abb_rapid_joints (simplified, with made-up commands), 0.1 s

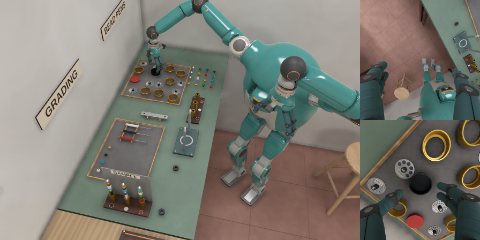R joints 73 119 -95 86 121 -57 -115, 283 -679 61, 0 0 -100, 2 100 0, 69, tips 0 -44 145, 12 42 147, -12 42 147. L joints 143 72 -80 87 -56 115 -36, 431 218 444, 0 0 -100, 0 -100 0, 126, tips 0 75 145, 12 -74 147, -12 -74 147. Torso joints 435. Base. Camera 1127 515 1222, -44 -49 -75, -76 65 2
T_ROB_R: MoveAbsJ [72.8,119.2,-94.6,86.2,120.7,-57.0,-114.7], v10, fine, tool0;
T_ROB_R: g_MoveTo 68.9;
T_ROB_R: Set_thumb [0.0,-43.7,145.0];
T_ROB_R: Set_index [11.5,42.3,146.7];
T_ROB_R: Set_middle [-11.5,42.4,146.6];
T_ROB_L: MoveAbsJ [142.7,71.8,-80.0,87.3,-55.8,114.9,-35.9], v10, fine, tool0;
T_ROB_L: g_MoveTo 126.1;
T_ROB_L: Set_thumb [0.0,75.1,145.5];
T_ROB_L: Set_index [11.5,-74.1,146.5];
T_ROB_L: Set_middle [-11.5,-74.1,146.5];
Set_torso [434.6];
Set_base [0.0,0.0,0.0];

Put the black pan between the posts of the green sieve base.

T_ROB_R: MoveAbsJ [72.1,118.4,-95.6,86.4,121.1,-55.0,-114.8], v40, fine, tool0;
T_ROB_R: g_MoveTo 69.3;
T_ROB_R: Set_thumb [0.0,-43.9,145.0];
T_ROB_R: Set_index [11.5,41.9,146.6];
T_ROB_R: Set_middle [-11.5,42.7,146.6];
T_ROB_L: MoveAbsJ [142.7,71.8,-80.0,87.2,-55.8,114.9,-35.9], v10, fine, tool0;
